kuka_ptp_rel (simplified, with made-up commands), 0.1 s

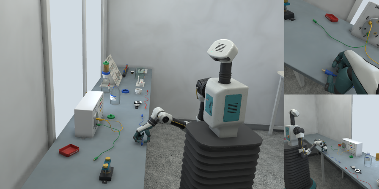R joints -9 14 129 15 -76 27, 396 -235 11, 6 29 -96, 98 -21 0, 14, tips 17 26 107, 17 67 108, 6 43 74, -10 41 65, -22 39 60. Torso joints 318. Base. Camera 783 1372 896, -21 -92 -32, -98 21 5

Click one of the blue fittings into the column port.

PTP_REL {A1 -0.13, A2 -0.20, A3 -0.50, A4 -0.11, A5 0.58, A6 -0.26}
GRIP(14.4)
